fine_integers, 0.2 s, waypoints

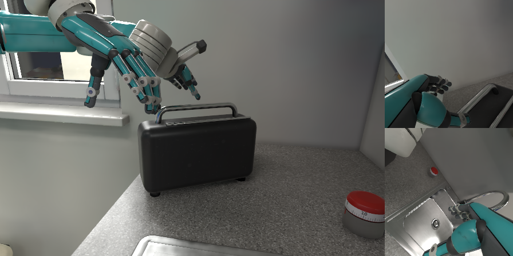R 387 32 243, 0 0 -100, 100 0 0, 63, tips 10 -8 81, 14 69 82, 3 70 83, -8 70 80, -19 69 68. L 421 289 222, 47 43 -77, 32 -90 -30, 48, tips 10 -2 82, 14 -60 83, 3 -60 83, -8 -61 80, -19 -62 71. Camera 515 -217 300, -18 94 -30, 98 19 1
38671,3191,24347,-22237,-22184,38,6340,982,-761,8133,1394,6941,8211,259,6984,8273,-829,7005,8028,-1858,6864,6762,42116,28871,22183,-26211,-3212,-7728,4826,1010,-201,8245,1387,-6021,8316,269,-6013,8274,-821,-6110,8020,-1867,-6185,7103

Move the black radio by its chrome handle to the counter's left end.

38633,3219,24363,-22235,-22188,15,6340,982,-761,8133,1394,6941,8212,259,6984,8273,-830,7005,8029,-1858,6863,6762,42035,28786,22229,-26214,-3214,-7733,4837,1018,-183,8243,1384,-6034,8314,272,-6080,8274,-825,-6112,8023,-1864,-6188,7117
